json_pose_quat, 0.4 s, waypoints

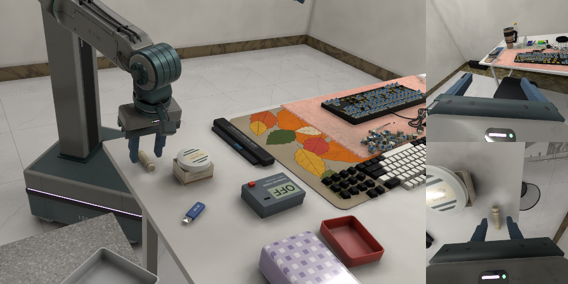R 442 -647 778, -15 15 -98, -71 -70 0, 43. L 696 246 974, 93 -23 -29, -32 -90 -29, 110. Camera 706 -1291 1241, -16 84 -52, 97 24 8
{"right": {"position": [0.442, -0.647, 0.778], "rotation": [0.040, -0.917, 0.384, 0.097], "gripper": 0.043}, "left": {"position": [0.696, 0.246, 0.974], "rotation": [0.019, -0.773, 0.221, -0.594], "gripper": 0.110}}

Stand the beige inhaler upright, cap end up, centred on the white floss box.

{"right": {"position": [0.440, -0.645, 0.765], "rotation": [0.039, -0.917, 0.385, 0.095]}, "left": {"rotation": [0.018, -0.773, 0.220, -0.595]}}
